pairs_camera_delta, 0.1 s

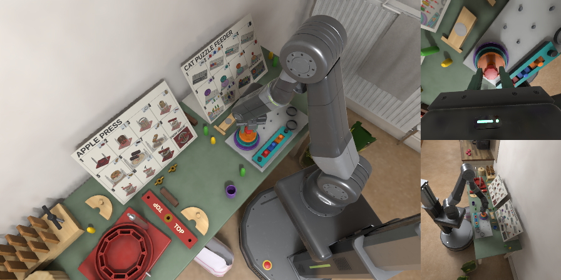R 155 -42 1101, 3 45 89, 100 -6 0, 37. Base. Camera 1068, -3 -45 -89

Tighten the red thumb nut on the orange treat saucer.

position x=+0 y=+1 z=+0 rotation rx=-0.8 ry=-11.7 rz=-23.2
